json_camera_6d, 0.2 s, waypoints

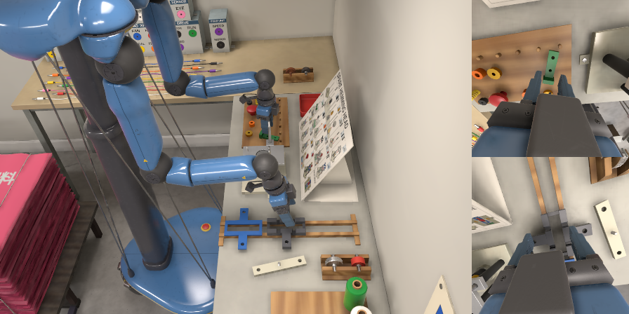R 172 175 1374, 40 67 63, -11 72 -69, 74. L 125 -118 1706, 9 71 69, -37 67 -64, 36. Base. Camera 1175, -9 -71 -69
{"right": {"position": [0.172, 0.175, 1.374], "rotation": [0.912, -0.200, -0.359, -0.114, 0.718, -0.687], "gripper": 0.074}, "left": {"position": [0.125, -0.118, 1.706], "rotation": [0.926, 0.196, -0.324, -0.367, 0.673, -0.643], "gripper": 0.036}, "base": [0.000, 0.000, 0.000]}

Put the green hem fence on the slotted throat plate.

{"right": {"position": [0.187, 0.187, 1.366], "rotation": [0.904, -0.266, -0.334, -0.056, 0.701, -0.711], "gripper": 0.074}, "left": {"position": [0.125, -0.119, 1.706], "rotation": [0.925, 0.196, -0.325, -0.369, 0.672, -0.642], "gripper": 0.036}, "base": [0.000, 0.000, 0.000]}
